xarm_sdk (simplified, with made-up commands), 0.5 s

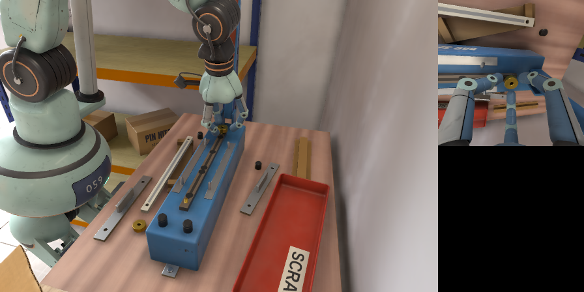R 372 106 109, -1 19 -98, 35 92 18, 33, tips 0 -24 146, 21 12 146, -22 13 147. Base. Camera 570 -490 453, -28 79 -54, 94 33 1
arm.set_servo_cartesian([371.7, 106.1, 108.7, 169.8, -4.3, 159.9])
arm.set_gripper_position(198)
arm.move_thumb(0.0, -24.3, 146.1)
arm.move_index(21.1, 11.7, 146.0)
arm.move_middle(-21.7, 13.0, 146.9)
base.move(0.0, 0.0, 0.0)

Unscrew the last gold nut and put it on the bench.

arm.set_servo_cartesian([371.8, 106.7, 107.4, 174.9, -2.2, 158.6])
arm.set_gripper_position(142)
arm.move_thumb(0.0, -20.4, 147.1)
arm.move_index(16.9, 10.4, 146.7)
arm.move_middle(-16.6, 10.0, 146.9)
